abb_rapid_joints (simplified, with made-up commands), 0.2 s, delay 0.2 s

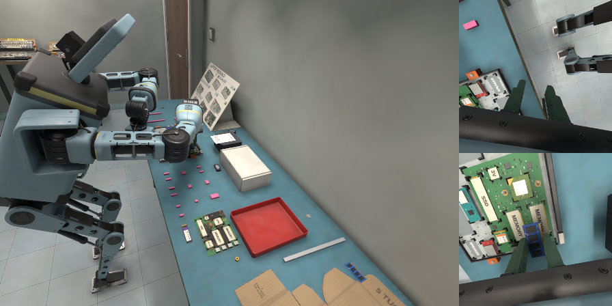R joints 114 15 -85 84 84 -93 -21, 539 -34 56, -1 -1 -100, 100 -1 -1, 27. L joints 123 6 -94 121 90 -85 -7, 307 -30 65, 0 1 -100, -85 52 1, 35. Torso joints 355. Base. Camera 254 -980 713, 39 72 -58, 90 -42 9
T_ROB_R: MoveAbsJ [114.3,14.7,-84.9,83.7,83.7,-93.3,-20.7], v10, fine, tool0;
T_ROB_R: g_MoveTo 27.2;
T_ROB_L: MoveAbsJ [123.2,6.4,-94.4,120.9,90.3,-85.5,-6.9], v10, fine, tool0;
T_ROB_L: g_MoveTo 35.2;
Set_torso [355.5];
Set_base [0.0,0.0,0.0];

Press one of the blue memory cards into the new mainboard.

T_ROB_R: MoveAbsJ [113.9,11.3,-84.8,78.5,82.9,-92.3,-24.0], v150, fine, tool0;
T_ROB_R: g_MoveTo 0.4;
T_ROB_L: MoveAbsJ [123.2,6.4,-94.4,120.9,90.3,-85.5,-7.0], v10, fine, tool0;
Set_base [0.0,0.1,0.0];
